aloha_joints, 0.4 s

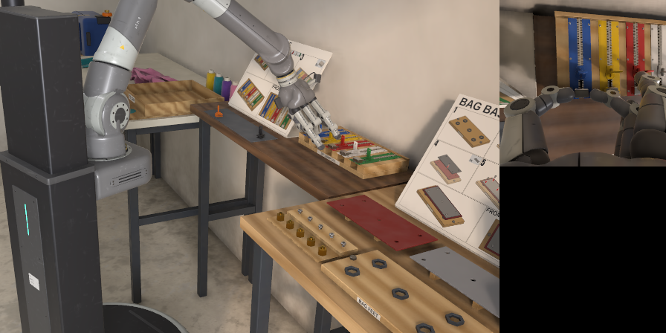R joints -13 25 -43 109 14 31 67, 623 -266 896, 36 -29 -89, -43 -90 12, 25, tips 0 -26 158, 30 98 174, 0 22 161, -30 100 175. Torso joints 621. Camera -727 -1152 1406, 72 59 -37, 65 -76 5
[-0.232, 0.442, -0.746, 1.901, 0.238, 0.536, 1.161, 0.17, 0.000, -0.026, 0.158, 0.030, 0.098, 0.174, 0.000, 0.022, 0.161, -0.030, 0.100, 0.175, 0.621]

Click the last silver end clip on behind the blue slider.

[-0.241, 0.435, -0.755, 1.901, 0.227, 0.545, 1.165, 0.24, 0.000, -0.033, 0.158, 0.030, 0.123, 0.158, 0.000, 0.031, 0.160, -0.030, 0.118, 0.163, 0.621]
